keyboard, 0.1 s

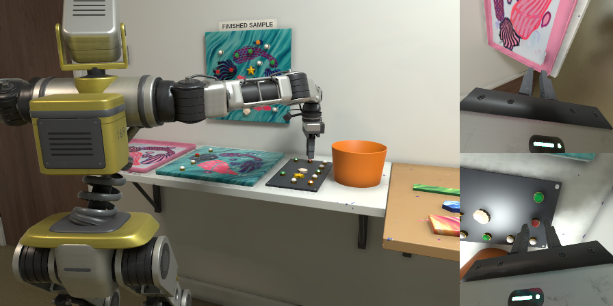R 278 375 1323, 0 100 0, 7 0 100, 30. L -570 284 1363, 24 82 52, -34 57 -75, 14. Base. Camera 416, -1 27 96, 100 2 0

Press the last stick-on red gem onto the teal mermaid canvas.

R> f4
